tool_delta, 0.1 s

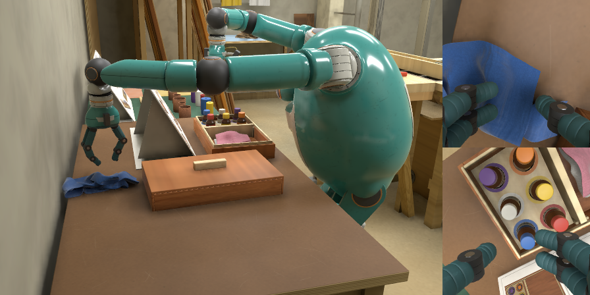R -14 322 1529, 0 100 1, -24 1 -97, 35, tips 0 -27 145, 12 25 146, -12 26 146. L -318 431 1095, -2 100 -2, 85 2 53, 34, tips 0 27 146, 12 -25 147, -12 -25 146. Base. Camera 502, 0 34 94, 100 0 0

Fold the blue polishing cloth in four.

R500500500500500500501t500500500i500500500m500500500 L508499509501501504500t500500501i500500500m500500500
